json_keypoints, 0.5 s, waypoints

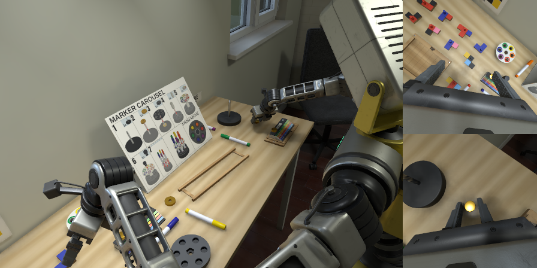R 548 -469 18, 47 -30 -83, -53 -85 0, 33. L 491 478 222, 43 25 -87, 50 -87 0, 110. Base. Camera 46 621 732, 51 -66 -56, -80 -60 -3
{"right": {"points": [491.2, -433.0, 117.2, 562.1, -446.3, 17.7, 533.5, -491.5, 17.8]}, "left": {"points": [438.5, 447.6, 325.6, 523.0, 421.5, 221.6, 458.1, 534.2, 221.9]}, "base": [0.0, 0.0, 0.000]}

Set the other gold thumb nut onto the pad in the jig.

{"right": {"points": [491.0, -433.0, 116.6, 557.2, -453.8, 17.1, 538.1, -484.0, 17.1]}, "left": {"points": [438.5, 447.7, 325.5, 523.0, 421.5, 221.6, 458.2, 534.2, 221.9]}}
